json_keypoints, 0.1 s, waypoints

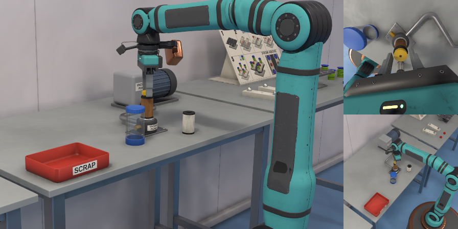R 590 65 136, 0 0 -100, 91 -41 0, 44. Camera -866 1120 530, 76 -60 -25, -62 -79 2
{"arm": {"points": [590.1, 65.1, 256.5, 561.1, 77.8, 136.4, 619.2, 51.5, 136.5]}}

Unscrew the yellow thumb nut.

{"arm": {"points": [589.4, 65.5, 256.7, 567.2, 65.8, 136.6, 611.9, 64.3, 136.7]}}
